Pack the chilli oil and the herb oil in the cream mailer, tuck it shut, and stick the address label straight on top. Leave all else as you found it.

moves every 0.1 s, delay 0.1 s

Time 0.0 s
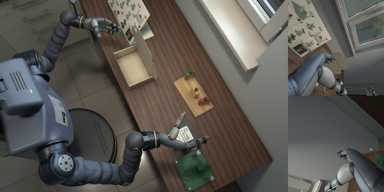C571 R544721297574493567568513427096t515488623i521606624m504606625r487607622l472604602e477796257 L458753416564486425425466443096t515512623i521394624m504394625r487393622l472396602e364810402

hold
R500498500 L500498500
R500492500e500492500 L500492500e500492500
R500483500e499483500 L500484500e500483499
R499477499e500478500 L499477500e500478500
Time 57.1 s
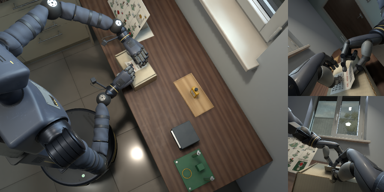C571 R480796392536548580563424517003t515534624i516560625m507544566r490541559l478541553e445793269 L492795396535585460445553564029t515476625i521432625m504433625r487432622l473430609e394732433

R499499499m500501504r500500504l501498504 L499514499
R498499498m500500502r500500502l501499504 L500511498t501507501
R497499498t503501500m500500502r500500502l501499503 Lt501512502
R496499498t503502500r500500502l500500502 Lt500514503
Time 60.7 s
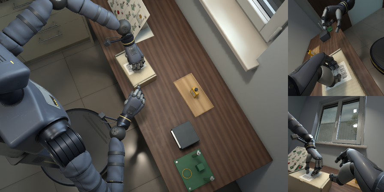C571 R488778353515548586556424533024t515519624i515574625m507543575r490540566l479539560e465766224 L484797395495600497446500584023t515471623i521434625m504433625r487432622l473430609e409706426

L507511504e502517498
L501508501m500499500
L500506502
L501500502m499497502e499502501
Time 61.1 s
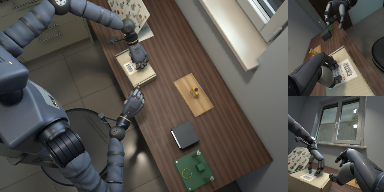C571 R488777353515548586556424533024t515519624i515574625m507543575r490540566l479539560e465766224 L488798397495600497446500584026t515474624i521432625m504434624r487432621l473430609e411713425

L503494504t500501501e498502502
L514494509m499497502e507507494
L522499513m500499500e516514485
L517506509m500501499e514515486
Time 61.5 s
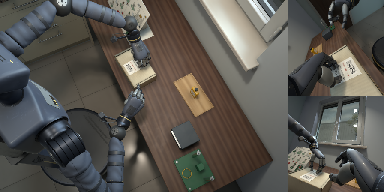C571 R488778353515548586556424533024t515519624i515574625m507543575r490540566l479539560e465766224 L492796400495600496446500584028t515475625i521432625m503431626r487432621l473430609e412715424

L507510504e505512493
L501508502
L499506501t498499500m500499501
L500497501
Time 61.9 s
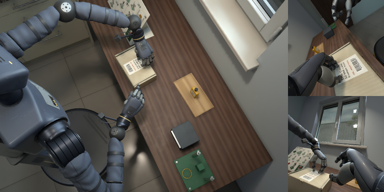C571 R488777353515548586556424533024t515519624i515574625m507543575r490540566l479539560e465766224 L495798401495600497446500584027t516475625i521432625m504432625r487432621l473430609e416719420

L499487502499500500500t498499499m501499501
L494475507495498496500
L487469514491497491500
L481472520487495487500t501501500
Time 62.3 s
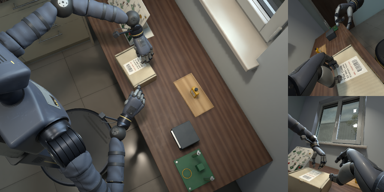C571 R488778353515548586556424533024t515519624i515574625m507543575r490540566l479539560e465766224 L494790403499600492444506583027t514473624i521432625m504432626r487432622l473430609e412716424

L477477523484494486500
L476480525483494485500
L477482524484494485500
L480485519486495487500
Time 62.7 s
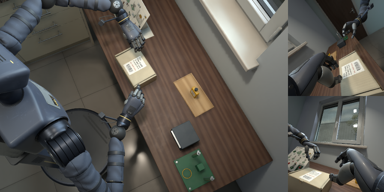C571 R488778353515548586556424533024t515519624i515574625m507543575r490540566l479539560e465766224 L485780413522593471442537573027t515474624i521432625m505432626r487432622l473430609e392719437

L485489515489497490500
L493494508494498495500
L498498502
hold
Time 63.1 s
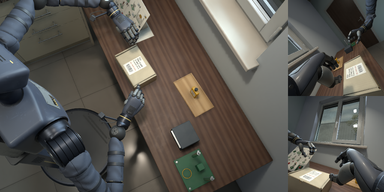C571 R488778353515549586556424533024t515519624i515574625m507543575r490540566l479539560e465766224 L480775418535585460445553564027t515474624i521432625m505432626r487432622l473430609e379725440

hold
L500501500
hold
hold
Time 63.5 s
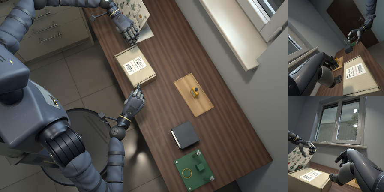C571 R488778353515548586556424533024t515519624i515574625m507543575r490540566l479539560e465766224 L480775418535585460444553564027t515474624i521432625m505432626r487432622l473430609e379725440

hold
hold
hold
hold
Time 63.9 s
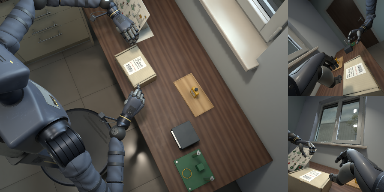C571 R488778353515548586556424533024t515519624i515574625m507543575r490540566l479539560e465766224 L480776418534585460444553564027t515474624i521432625m505432626r487432622l473430609e379725440

done
